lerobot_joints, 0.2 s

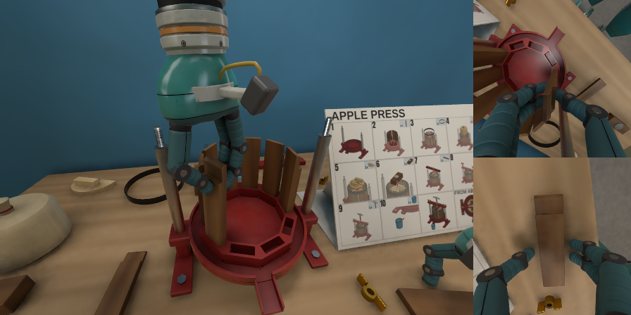R joints 69 78 -102 115 -112 49 63, 326 -343 16, 0 0 -100, -100 5 0, 53, tips 0 -36 145, 12 34 146, -12 34 146. L joints 82 38 -66 110 -99 93 -137, 388 32 209, 3 -3 -100, -72 69 -4, 7, tips 0 11 145, 12 -13 146, -12 -13 146. Torso joints 482. Base. Head 0 28. Camera 199 0 345, 88 0 -47, 0 -100 0
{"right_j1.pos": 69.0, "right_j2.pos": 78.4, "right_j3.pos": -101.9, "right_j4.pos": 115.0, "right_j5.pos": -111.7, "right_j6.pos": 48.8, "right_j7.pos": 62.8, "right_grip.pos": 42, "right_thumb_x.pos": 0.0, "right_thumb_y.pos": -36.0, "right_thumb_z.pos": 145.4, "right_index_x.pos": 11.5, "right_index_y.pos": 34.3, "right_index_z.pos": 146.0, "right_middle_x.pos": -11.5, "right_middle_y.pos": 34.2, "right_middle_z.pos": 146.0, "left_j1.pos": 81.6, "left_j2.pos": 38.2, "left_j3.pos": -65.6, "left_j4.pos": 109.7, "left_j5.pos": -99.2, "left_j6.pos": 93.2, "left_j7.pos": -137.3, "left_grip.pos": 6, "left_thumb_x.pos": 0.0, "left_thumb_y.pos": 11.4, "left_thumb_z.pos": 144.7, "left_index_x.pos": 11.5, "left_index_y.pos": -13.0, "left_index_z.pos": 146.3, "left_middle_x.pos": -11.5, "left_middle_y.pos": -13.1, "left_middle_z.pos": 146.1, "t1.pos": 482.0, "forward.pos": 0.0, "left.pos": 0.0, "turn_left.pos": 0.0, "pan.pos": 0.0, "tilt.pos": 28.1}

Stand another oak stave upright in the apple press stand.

{"right_j1.pos": 69.0, "right_j2.pos": 78.4, "right_j3.pos": -101.8, "right_j4.pos": 115.1, "right_j5.pos": -111.8, "right_j6.pos": 48.8, "right_j7.pos": 63.0, "right_grip.pos": 42, "right_thumb_x.pos": 0.0, "right_thumb_y.pos": -35.3, "right_thumb_z.pos": 145.7, "right_index_x.pos": 11.5, "right_index_y.pos": 34.7, "right_index_z.pos": 146.1, "right_middle_x.pos": -11.5, "right_middle_y.pos": 34.7, "right_middle_z.pos": 146.2, "left_j1.pos": 81.6, "left_j2.pos": 38.2, "left_j3.pos": -65.5, "left_j4.pos": 109.8, "left_j5.pos": -99.2, "left_j6.pos": 93.2, "left_j7.pos": -137.2, "left_grip.pos": 0, "left_thumb_x.pos": 0.0, "left_thumb_y.pos": -16.6, "left_thumb_z.pos": 129.7, "left_index_x.pos": 11.5, "left_index_y.pos": 13.0, "left_index_z.pos": 132.3, "left_middle_x.pos": -11.5, "left_middle_y.pos": 12.0, "left_middle_z.pos": 133.1, "t1.pos": 481.9, "forward.pos": 0.0, "left.pos": -0.2, "turn_left.pos": 0.0, "pan.pos": 0.0, "tilt.pos": 28.1}
